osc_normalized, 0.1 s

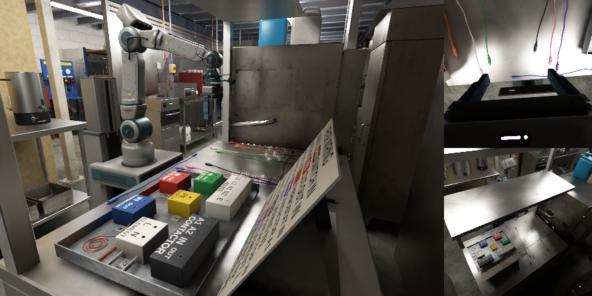R 415 80 208, 0 0 -100, 0 -100 0, 110. Base. Camera 855 -853 356, -38 88 -28, 92 39 1

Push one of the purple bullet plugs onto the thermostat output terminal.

[0.000, 0.002, 0.002, 0.000, 0.000, 0.000, -1.00, 0.006, 0.000, -0.009]
